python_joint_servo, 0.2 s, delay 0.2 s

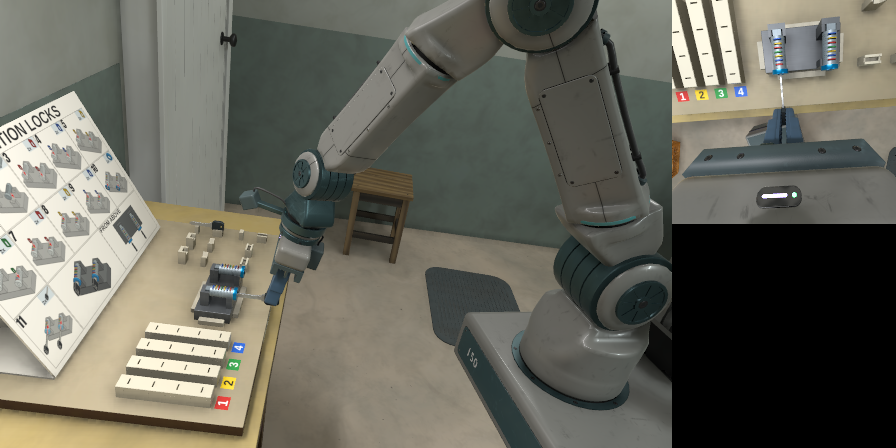R joints 2 29 -29 124 47 23 -56, 477 -193 894, 23 -5 -97, -21 -98 0, 6. Torso joints 519. Base. Camera 572 464 1390, -23 -85 -47, -97 19 14
arm.servo_j([0.038, 0.502, -0.502, 2.165, 0.818, 0.408, -0.984])
arm.gripper.move(0.006)
torso.move(0.519)
base.move(0.000, 0.000, 0.000)

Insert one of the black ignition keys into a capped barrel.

arm.servo_j([0.031, 0.520, -0.509, 2.132, 0.811, 0.426, -0.964])
arm.gripper.move(0.000)
